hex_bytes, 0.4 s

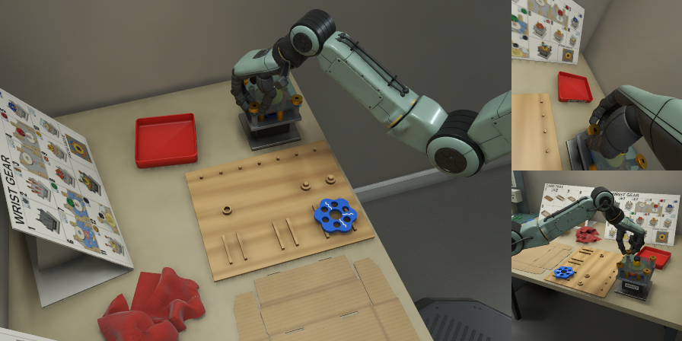R -19 820 871, -1 100 0, -85 -1 53, 18, tips 18 36 148, 31 73 150, 8 73 149, -13 52 67. Base. Camera 1786, -1 77 63, 100 2 0

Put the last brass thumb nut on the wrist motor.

7FF7FC8008077FD807CB67EE6EB84B8198A182880488F82B800800800800800800
